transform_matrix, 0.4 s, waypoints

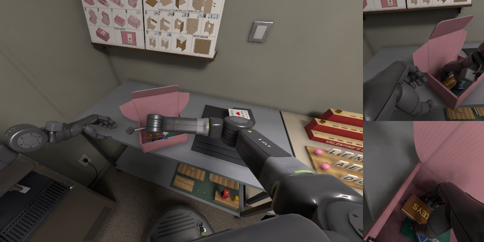R 524 43 833, 1 0 -100, 99 11 1, 51, tips 15 16 124, 20 88 128, 4 75 126, -12 79 122, -27 88 110. L 466 208 971, 0 -59 -80, -96 24 -17, 41, tips 15 -19 124, 21 -75 125, 4 -75 125, -13 -75 121, -28 -77 109. Base. Head -12 44. Camera 92 -15 1381, 67 -15 -73, -21 -98 1
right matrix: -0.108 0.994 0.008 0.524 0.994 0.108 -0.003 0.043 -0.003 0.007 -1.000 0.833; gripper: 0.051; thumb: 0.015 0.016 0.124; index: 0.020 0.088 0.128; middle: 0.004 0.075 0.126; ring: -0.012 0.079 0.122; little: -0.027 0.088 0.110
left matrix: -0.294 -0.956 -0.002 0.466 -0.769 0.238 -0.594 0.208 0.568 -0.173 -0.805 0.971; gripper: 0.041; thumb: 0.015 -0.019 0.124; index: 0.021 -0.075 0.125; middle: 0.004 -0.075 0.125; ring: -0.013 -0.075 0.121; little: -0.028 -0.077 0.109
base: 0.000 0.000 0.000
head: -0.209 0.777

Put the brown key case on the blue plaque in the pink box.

right matrix: -0.113 0.994 -0.005 0.523 0.994 0.113 -0.002 0.041 -0.002 -0.005 -1.000 0.830; gripper: 0.059; thumb: 0.015 0.010 0.124; index: 0.020 0.094 0.128; middle: 0.004 0.081 0.126; ring: -0.012 0.085 0.122; little: -0.027 0.093 0.108
left matrix: -0.295 -0.955 -0.001 0.466 -0.774 0.240 -0.587 0.208 0.561 -0.172 -0.810 0.971
base: 0.000 0.000 0.001
